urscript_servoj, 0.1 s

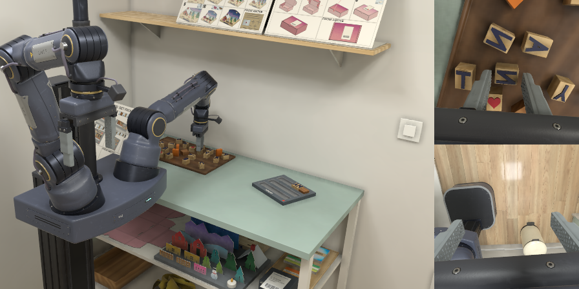R joints 12 6 3 65 -21 105 -15, 387 -401 501, 0 0 -100, 0 -100 0, 110. L joints 84 56 -42 57 45 61 -106, -57 758 39, 0 0 -100, 28 -96 0, 38. Torso joints 580. Base. Camera 1079 -1089 892, -46 81 -36, 86 51 5
servoj([0.2030, 0.1069, 0.0447, 1.1297, -0.3618, 1.8318, -0.2657]) # right
rq_move(0) # right
servoj([1.4665, 0.9705, -0.7285, 0.9884, 0.7852, 1.0657, -1.8573]) # left
rq_move(167) # left
set_torso([0.580])
set_base([0.000, 0.000, 0.0000])

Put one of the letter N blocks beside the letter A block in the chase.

servoj([1.4722, 0.9844, -0.7220, 0.9819, 0.7893, 1.0557, -1.8579]) # left
